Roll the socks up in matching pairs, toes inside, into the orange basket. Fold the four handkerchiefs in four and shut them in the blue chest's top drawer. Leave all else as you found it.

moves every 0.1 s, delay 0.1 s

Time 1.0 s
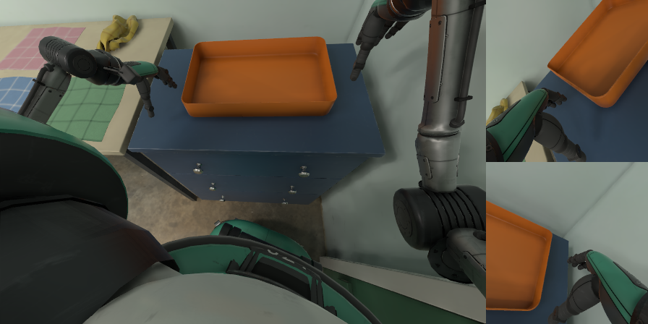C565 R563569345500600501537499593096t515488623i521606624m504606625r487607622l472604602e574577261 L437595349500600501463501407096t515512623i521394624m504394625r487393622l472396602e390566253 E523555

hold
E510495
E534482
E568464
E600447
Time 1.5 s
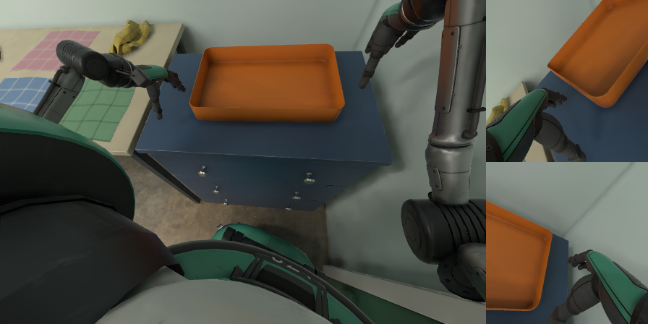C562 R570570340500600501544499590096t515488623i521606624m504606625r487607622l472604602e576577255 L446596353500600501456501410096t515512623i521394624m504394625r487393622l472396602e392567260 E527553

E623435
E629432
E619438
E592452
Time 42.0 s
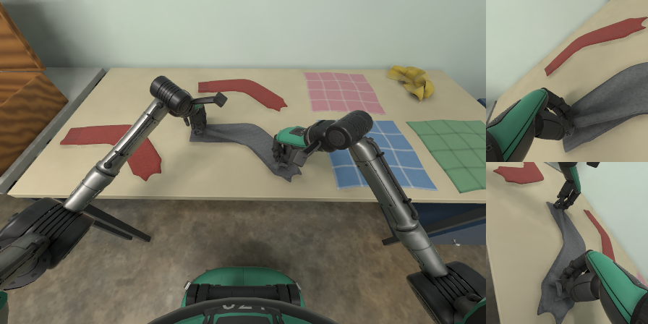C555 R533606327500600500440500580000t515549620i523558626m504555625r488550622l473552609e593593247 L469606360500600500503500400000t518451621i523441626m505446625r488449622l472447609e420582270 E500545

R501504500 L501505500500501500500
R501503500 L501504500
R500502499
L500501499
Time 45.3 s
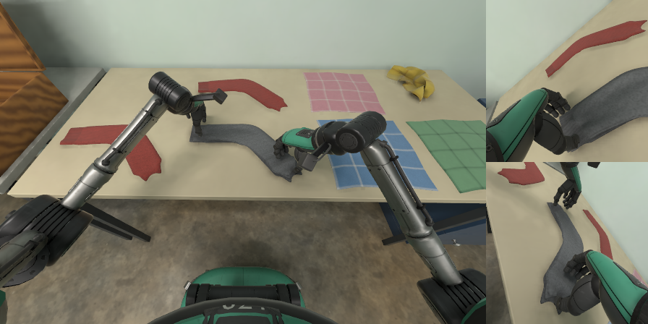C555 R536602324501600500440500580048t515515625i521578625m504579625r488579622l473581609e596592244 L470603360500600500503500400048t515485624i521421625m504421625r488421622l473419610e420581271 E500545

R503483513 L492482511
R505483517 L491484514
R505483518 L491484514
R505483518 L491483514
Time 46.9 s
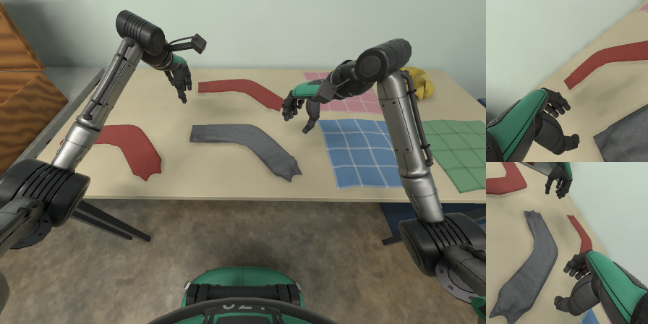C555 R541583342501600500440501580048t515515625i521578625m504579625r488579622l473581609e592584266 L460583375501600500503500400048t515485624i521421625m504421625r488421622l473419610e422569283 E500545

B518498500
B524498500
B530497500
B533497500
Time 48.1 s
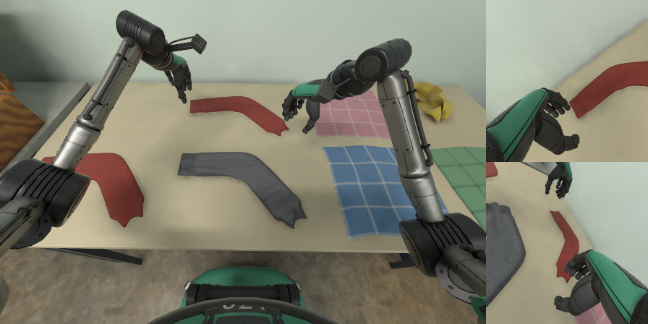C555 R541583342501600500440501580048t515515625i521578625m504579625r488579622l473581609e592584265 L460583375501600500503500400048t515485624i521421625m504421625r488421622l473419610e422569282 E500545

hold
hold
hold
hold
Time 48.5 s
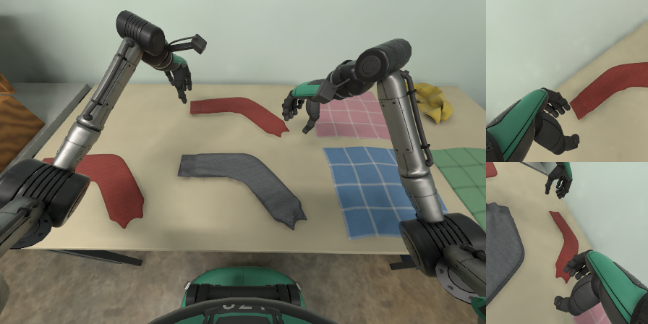C555 R541583342501600500440501580048t515515625i521578625m504579625r488579622l473581609e592584267 L460583375501600500503500400048t515485624i521421625m504421625r488421622l473419610e422569283 E500545

hold
hold
R497505509500499500500 L501505508500499500500
R494512519500497500500 L503511517500498500500
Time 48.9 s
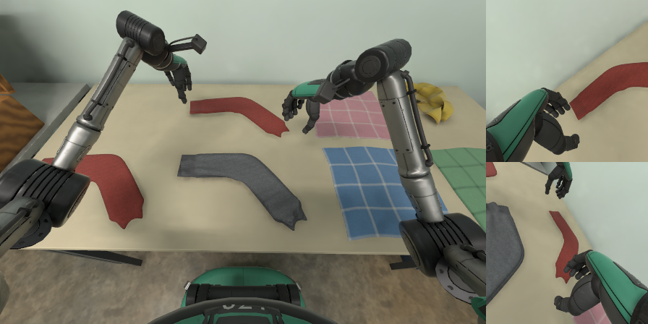C555 R541583343501600500440501580048t515515625i521578625m504579625r488579622l473581609e592584266 L460583376501600500503500400048t515485624i521421625m504421625r488421622l473419610e422569283 E500545

R492515524500496500500 L504515521500497500500
R492515525501497500500 L503514521501497500500
R492514524501497501500 L503514520501497501500
R492514523501497501500 L503513520501497501500
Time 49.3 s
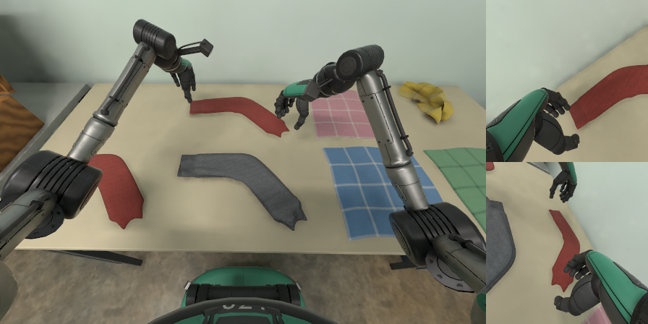C555 R538589351501600499436501577048t515515625i521578625m504579625r488579622l473581609e588583270 L461589383501600499507499400048t515485624i521421625m504421625r488421622l473419610e427568286 E500545

R492514523501497500500 L503514520501497500500
R493515523501497500500 L503515520501497500500
R494517519 L502517516
R496519514 L502519511
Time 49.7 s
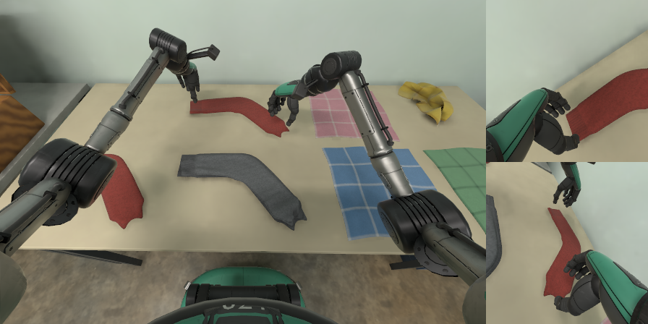C555 R534596362500600500432500573048t515515625i521578625m504579625r488579622l473581609e583581275 L462596393500600500511500401048t515485624i521421625m504421625r488421622l473419610e434565290 E500545

R497520512 L501521508
R497519511 L501520507
R498513507 L500513504
hold
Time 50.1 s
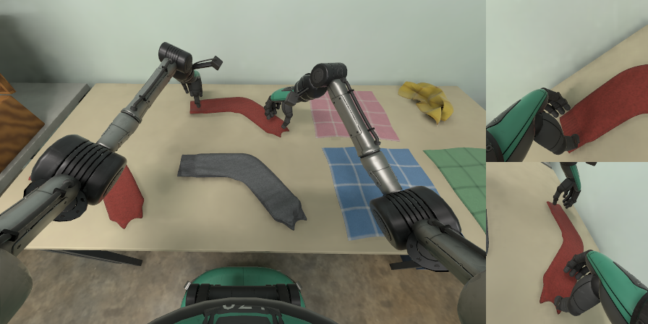C555 R533604368500600500432500573048t515515625i521578625m504579625r488579622l473581609e580581277 L463605396500600500511500401048t515485624i521421625m504421625r488421622l473419610e438564291 E500545

hold
L500499500
hold
hold
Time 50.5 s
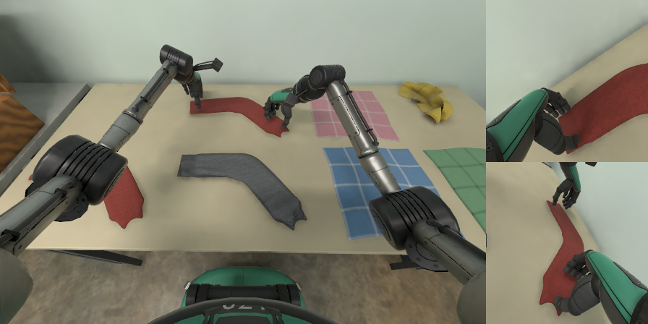C555 R532605368500600500432500574048t515515625i521578625m504579625r488579622l473581609e580581277 L463605397500600500511500401048t515485624i521421625m504421625r488421622l473419610e439564292 E500545

hold
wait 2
R500501499 L500501499
R500503500 L500502500
R500503500 L500503500
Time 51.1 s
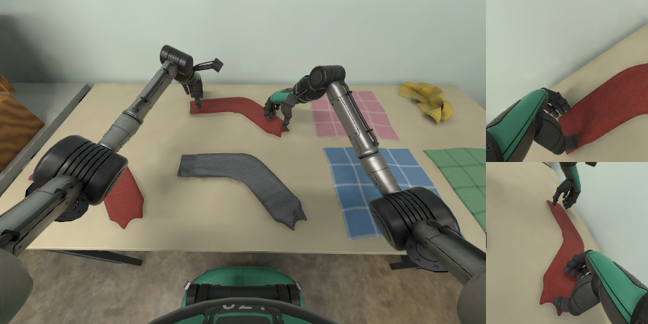C555 R532605368500600500432500574048t515515625i521578625m504579625r488579622l473581609e580581277 L463606396500600500511500401048t515485624i521421625m504421625r488421622l473419610e439564291 E500545

R500503500 L500502500
R500503499 L500503499
R500502499 L500503499
R500502500 L500503500
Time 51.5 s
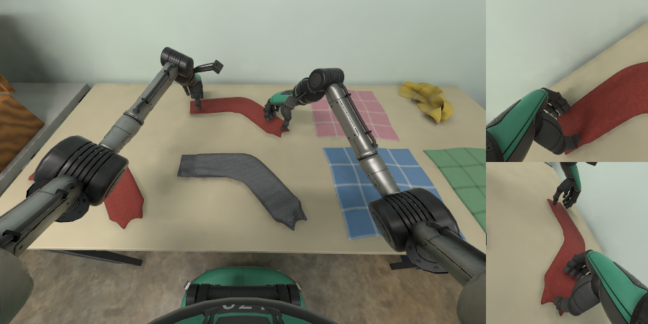C555 R532607368500600500432500574048t515515625i521578625m504579625r488579622l473581609e580582276 L463607396500600500511500401048t515485624i521421625m504421625r488421622l473419610e439565291 E500545

R500502500 L500502500
R500503500 L500502500
R500502500 L500502500
R500502500 L500503500
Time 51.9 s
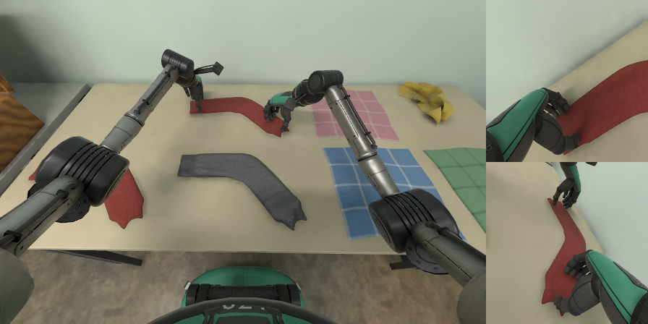C555 R533608368500600500432500574048t515515625i521578625m504579625r488579622l473581609e580582276 L463608397500600500511500401048t515485624i521421625m504421625r488421622l473419610e439565291 E500545

R500503499 L500502500
R500503499 L500502499
R500502500 L500502499
R500503500 L499503500
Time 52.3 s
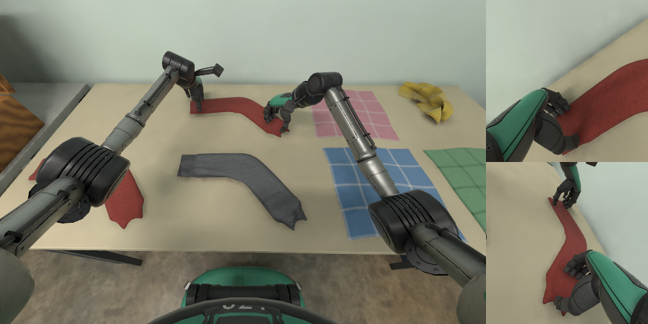C555 R533609368500600501432500574048t515515625i521578625m504579625r488579622l473581609e580582276 L463609396500600500511500401048t515485624i521421625m504421625r488421622l473419610e439565291 E500545

L499503500
L500503500
hold
Li499501501
Lm500500501
Rt499500500i500500501m501500501
hold
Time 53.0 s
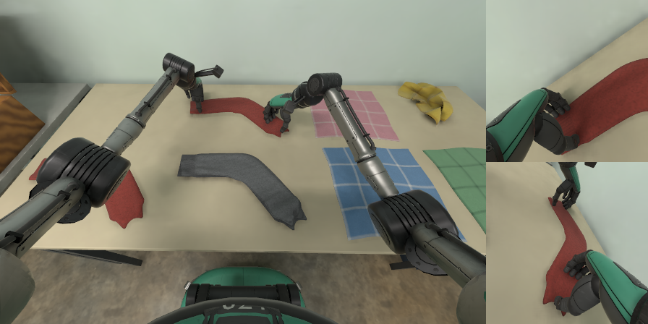C555 R532609368500600501432499574048t515515625i521578625m504578625r488579622l473581609e580582276 L463610397500600501511501401048t515485624i521422626m504422625r488421622l473419610e439566291 E500545

Rt500502499i500498500m500497500r500498500l500498500 Lt500497500i500503500m500502500r500502500l500502500
R500504500t501510498i500495499r500494500l500494500 Lt501491499i500505499m500503499r500507500l500506500
Rt501518497i500491498m500496499 Lt501483498i500510499m500505499l500506500
Rt501519497i500490499m500495499r500495500l500496500 Lt501480496i500512498m500506499r500506500l500505500
Rt501516497i500490499m500494499r500496500l500496500 L500504500t501484496i500510498m500506499r500504500l500505500
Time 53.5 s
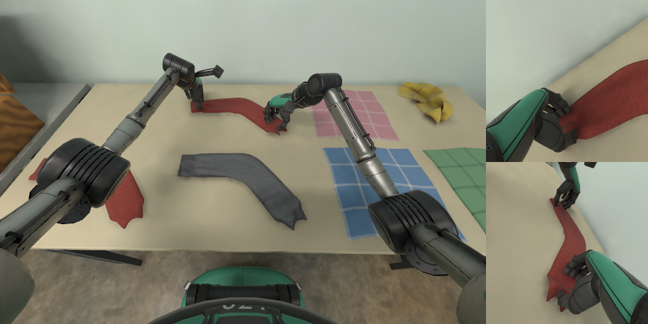C555 R532609368500600501432499574035t516525623i521574625m504576625r488574622l473576609e580582276 L463610397500600501511501401036t516476623i521426625m504425625r488427622l473425610e439566291 E500545

Rt500507499m500495500r500495500l500495500 Lt500493499i500507499m500505500r500505500l500506500
R501503499t500500501r500494500l500494500 Lt500502501i500502500r500505500l500505500
Rt499495502i500499500m500498501r500495500l500495500 Lt499506502i500500501m500502501r500505500l500505500
R501504500t499494502i500500501m500498501r500496500l500496500 L500503499t499506502r500504500
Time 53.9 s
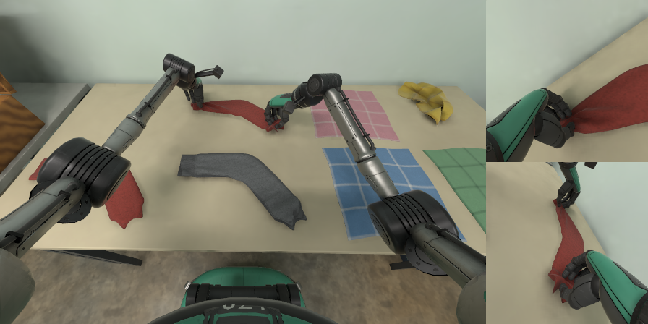C555 R532609368500600501432499574015t516537621i521565624m504569624r488567622l473569609e580582276 L463610397500600501511501401015t516464621i521436624m504432624r488434622l472432610e440566291 E500545

R501504500t500495502r500497500l500497500 Lt499505502i500498501l500503500
Rt500496501 Lt500504502
Rt500495501i500502501m500501501r500501500l500501500 Lt500505501i500497501m500499501r500498500l500498500
Rt500493501i500505501m500503501r500506500l500506500 Lt500508501i500495501m500497501r500494500l500494500
Rt500492501i500506501m500504501r500508500l500508500 Lt500509501i500494501r500492500l500492500
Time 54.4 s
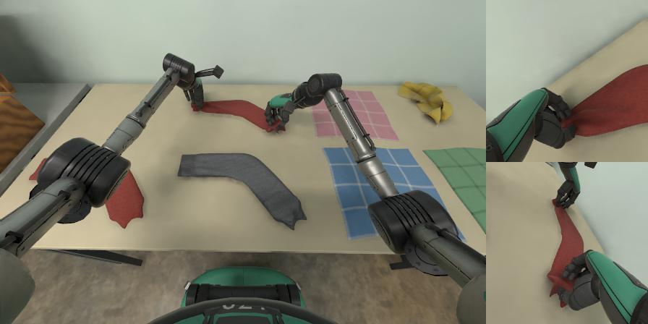C555 R532609368499600501432499573021t515531623i521565625m504567625r488564622l473566610e580582276 L463610397500600501511501401019t515468623i521435624m504432625r488436622l472435610e440566291 E500545

Rt500493501 Lt500508501i501494501m500496500
Rt499495500i500506500m500503500 Lt500506501i501495500
R500504500t499496500i500506500m500503500 Lt500505501i501495500m500497500
Lt500505501i500496501
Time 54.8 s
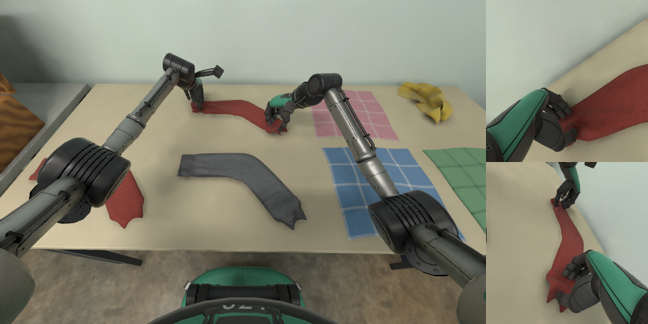C555 R532609368500600501432499573030t515524624i521568625m504570625r488571622l473573610e580582276 L463610397500600501511501401030t515475624i521431625m504430625r488429622l472427610e440566292 E500545

Rt500501501i500500501m500499501r500498500l500498500 Lt500501501i500501501m500502501r500502500l500502500
Rt501510498i500497500m500498500r500495500l500495500 Lt500494499i499502500m500501500r500504500l500504500
Rt502522494i500490498m500495499 Lt501482496i499509498m500505499r500505500
Rt503529490i500485496m500492498r500496500l500496500 Lt502473492i499514497m500507498l500503500
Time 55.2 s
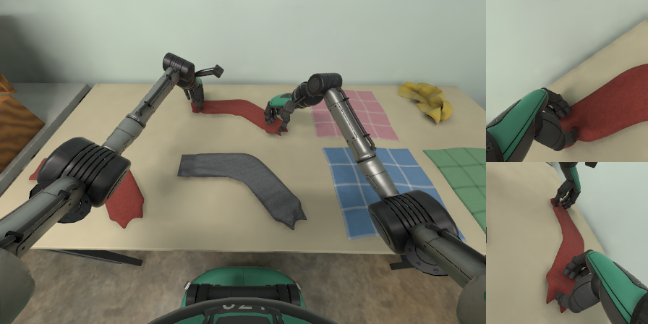C555 R532609368500600501432499574030t515525624i521570625m504570625r488569622l472571610e580582276 L463610397500600501511501401031t515476624i521429626m504429625r488430622l472429610e440565292 E500545

Rt502522492i500487497m500493498r500497500l500497500 Lt503475491i500514496m500508498r500503500l500502500
R501503500t501511496i500491498m500494499r500496500l500496500 Lt502485494i500510498m500507499r500504500l500504500
Rt500503500i499495499m500497500r500496500l500496500 Lt500495499i500506499m500504500r500504500l500504500
Rt500499502i499497500m500499501r500496500l500496500 Lt500500501i500504500m500502501r500504500l500504500
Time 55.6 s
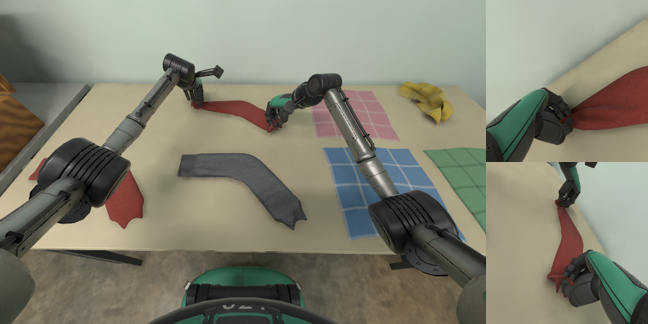C555 R532609368500600501432499574000t517547618i521561623m504562623r488564622l472566610e580582276 L463610397500600501511501401002t517455619i521438623m504437623r488435622l472433610e440566291 E500545

R500504500t499497502i500497500r500496500l500497500 Lt500501501r500504500l501504500
Rt499495502i500498500m500500501l500497500 L499504500t499503502i500502500
Rt500498501i500498500m500499501r500498500 Lt499501501i500502500r500502500l500503500
Rt500501500i500497500l500498500 Lt500498499i500503499m500502499r500502500
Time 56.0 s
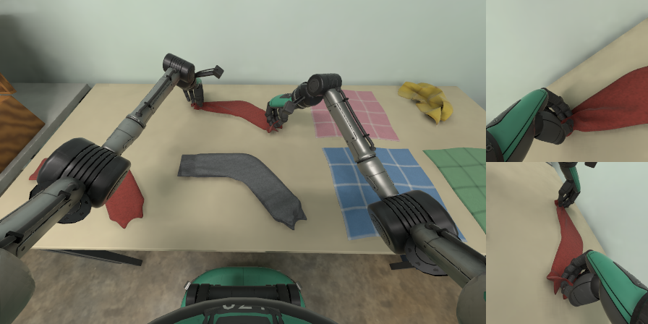C555 R532609368500600501432499574002t516544620i521560624m504561624r488560622l472562610e580582276 L463610397500600501511501401003t516457621i521439624m504438624r488440622l472437610e440566291 E500545

Rt501507498i500495499m500498500r500499500 L500505499t501493497i500505498m500503499
Rt502517492i500489496m500495498r500498500l500499500 Lt502485494i500510497m500505499l500501500
Rt503523488i499485494m500492497l500499500 L500504499t503478489i499514495m500507498
Rt504527484i499482493m500492497l500499500 Lt504470482i499519492m501509496
Rt504528483i499481492m500492497r500499500l500499500 Lt504469481i499520492m501510496r500501500l500501500
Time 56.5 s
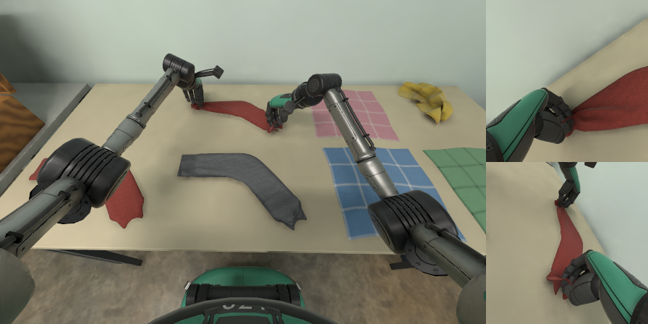C555 R532609368499600501432499574000t516545620i521559624m504557623r488557622l472559610e579582276 L463610397500600501511501401000t516456621i521440624m504441624r488442622l472440610e439566291 E500545

Rt505530482i499479491m501492497r500498500l500498500 Lt505469481i499521491
R501505500i499478491m501491497 Lm500510496r500502500l500502500
Rt505530481m501491496r500498500l501498500 Lt505468480i499523491m500511496r500502500
Rt505531481i498477490m500490496r500498500l501498500 Lt505468480
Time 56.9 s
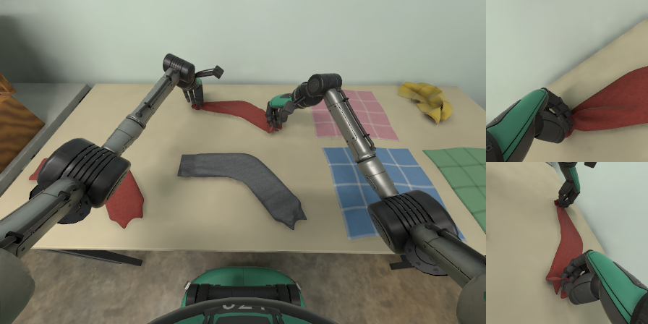C555 R532609368499600501432499574000t516546620i521559625m504556624r488555622l472557610e579582276 L463610397500600501511501401000t516455621i519440624m504442624r488444622l472442610e439566291 E500545

Li500524490m501511495r500502500l500501500
Rt506531480l500498500 Lt505467479m501511495l500502500
Rt507532480i501476489m502489495r500499500 Lt505467479
R501502501 L500502500m501512495r500501500
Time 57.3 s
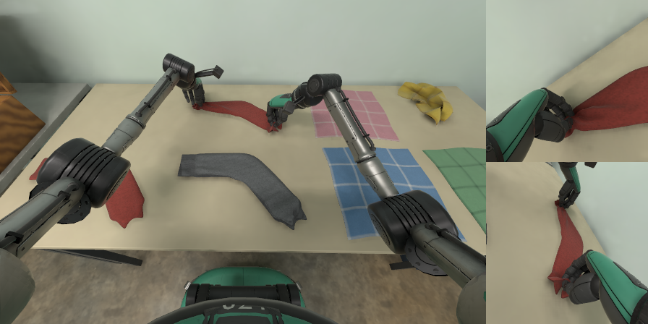C555 R532609368499600501432499573000t514547621i518559625m503556624r488554622l473555610e580582276 L463610397500600501511501401000t516453621i525441625m504442625r488446622l472443610e439566291 E500545

R500499500m501489495 L501498500l501501500
R498495500i497476489r500499499 L501495501r500501500
R498492500l500499500 L501492500t505469480m500513494
R498490500t505532479m501489495r500499500 L501490500
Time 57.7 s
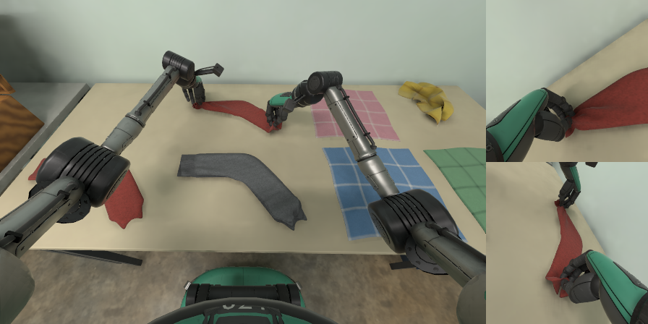C555 R532608368500600500432500574000t516547621i522558625m504556624r488552621l473554610e580582276 L463608396500600500511500401000t516451620i526443625m505442625r488447622l473445610e439565291 E500545

R498490500i497475489 L500490500i494522490r500501500l500501500
R498491500 L501491500
R499492500m501489495r500499500 L501492499i496523489
R500494500t505533478i497475488m501488494l500499500 L501494500i499525488
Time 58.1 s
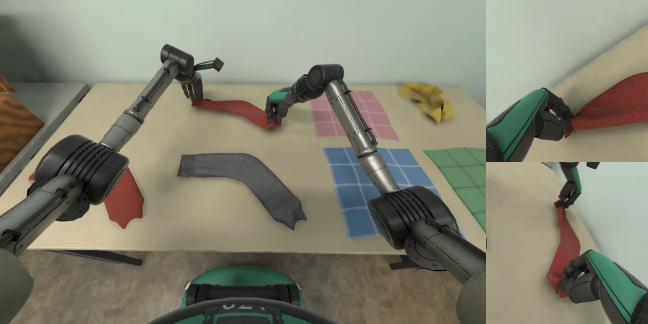C555 R531604368500600501432500574000t516547621i523558625m504555625r488552622l472553610e579581277 L463605397500600500511500401000t512450620i520441625m503441626r488448622l473446610e439564291 E500545

L500497500m502515493
hold
hold
Li497524489r500501500
Lt508470480
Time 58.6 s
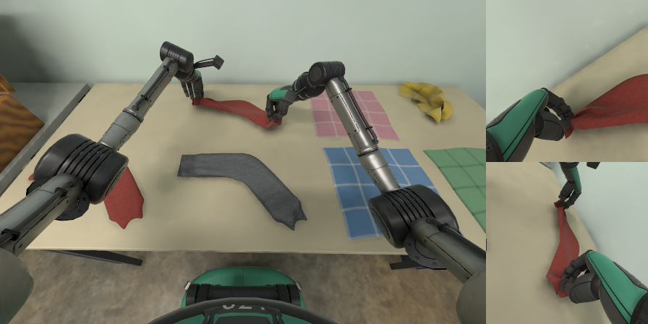C555 R531603368500600500432500574000t516547621i521558625m505555625r488551622l472553610e579580278 L464604397500600500511500401000t513450620i522442625m505441626r488448622l473446610e439564292 E500545

hold
Li497524488l500501500
hold
hold
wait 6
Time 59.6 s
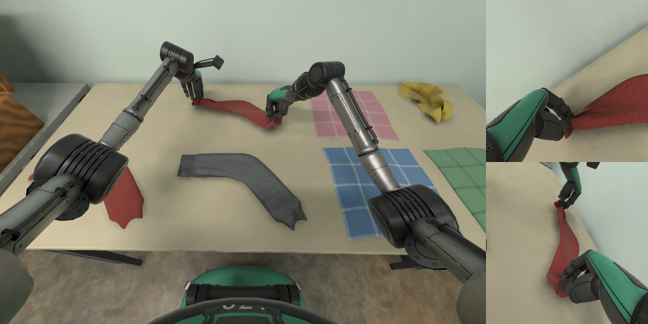C555 R531603368500600500432500574000t516547621i521558625m505555625r488551622l472553610e579580278 L464604397500600500511500401000t513450620i522443626m505441626r488449622l473447610e439564292 E500545

hold
hold
hold
hold
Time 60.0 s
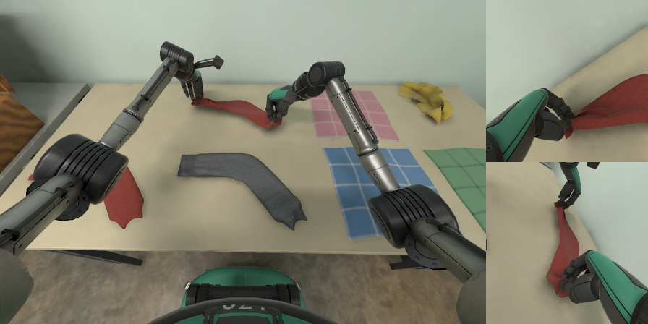C555 R531603368500600500432500574000t516547621i521558625m505555625r488551622l472553610e579580278 L464604397500600500511500401000t513450620i522443626m505441626r488449622l473447610e439564292 E500545

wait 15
R499490500 L500490499
R499481500 L500480499
R498476500 L499474498
R498477499 L499475498
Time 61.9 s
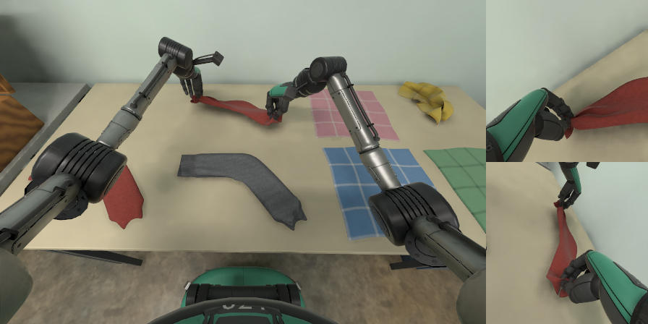C555 R531599368500600501432500574000t516547621i521558625m505555625r488551622l472553610e579579279 L464600396500600500511500401000t513450620i522442626m505441626r488449622l473447610e439563292 E500545

R499476500 L500476498
R500477499 L501476498
R503478492 L505477492
R507479484499501500500 L509479485500501500500
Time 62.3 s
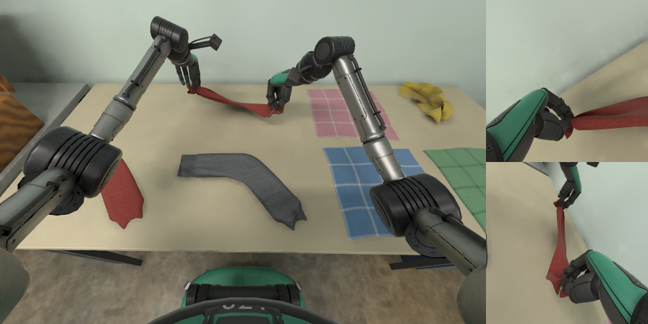C555 R531590368500600500432500574000t516547621i521558625m505555625r488551622l472553610e579576282 L463590396500600500511500401000t513450620i522442626m505441626r488449622l473447610e437561293 E500545

R510480480499502500500 L512481481500502500500
R511480480 L512481482499502500500
R511481481500501500500 L512481482
R510481481499502500500 L513481482499502500500
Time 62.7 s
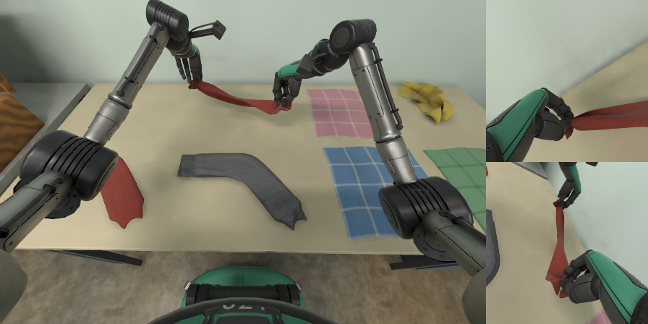C555 R534582362500600500434500575000t516547621i521558625m505555625r488551622l472552610e583577280 L467582390500600501510501400000t513450620i522442626m505441626r488449622l473447610e436562292 E500545

R510481481 L513481482
R509481482499501500500 L511482483500502500500
R506488488 L507489489
L502496496
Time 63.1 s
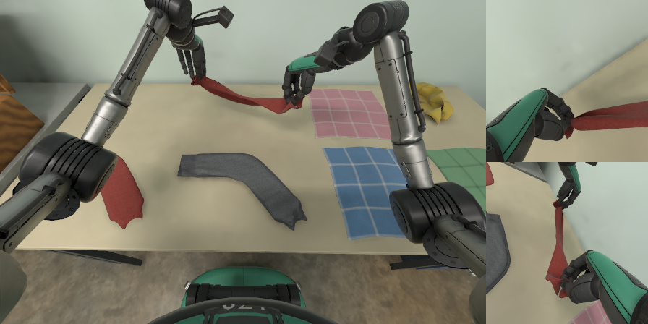C555 R539573353500600500436500576000t516547621i521558625m505555625r488551622l472552610e587577278 L473573381500600501507501400000t513450620i522442626m505441626r488449622l473447610e435563292 E500545

L500500500499500500500
hold
hold
hold
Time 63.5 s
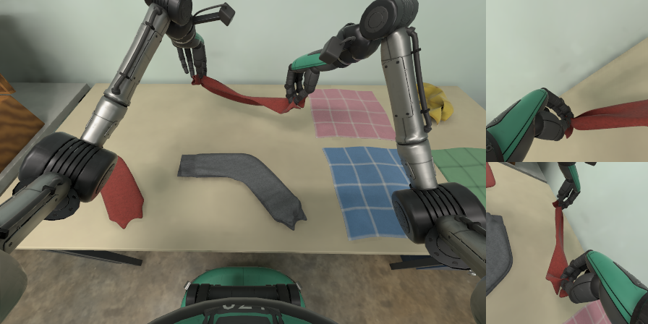C555 R539572351500600499436500576000t516547621i521558625m505555625r488551622l472552610e588576278 L473572380500600500507500400000t513450620i522442626m505441626r488449622l473447610e435563291 E500545

R500498500 L500499500
hold
hold
hold
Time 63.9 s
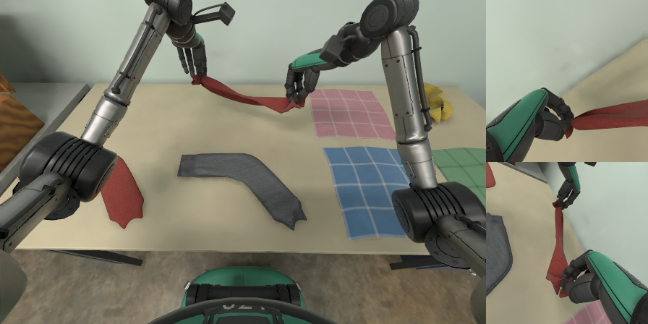C555 R539572352500600499436500576000t516547621i521558625m505555625r488551622l472552610e588576278 L473572381500600500507500400000t513450620i522442626m505441626r488449622l473447610e435563292 E500545

hold
B499503500
B497509500
B495516500
B493523500
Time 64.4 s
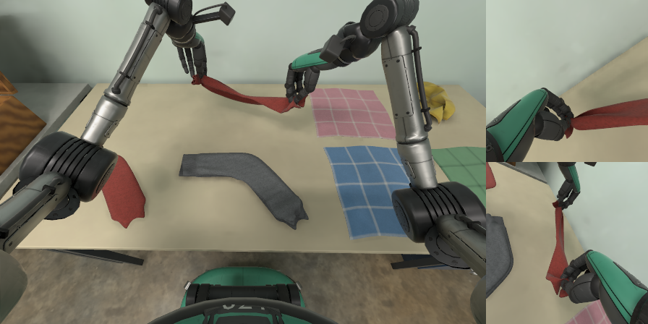C555 R539572351500600499436500576000t516547621i521558625m505555625r488551622l472552610e588576278 L473572380500600500507500400000t513450620i522442626m505440626r488449622l473447610e435562292 E500545

B490529500
B488534500
B487539499
B485544499
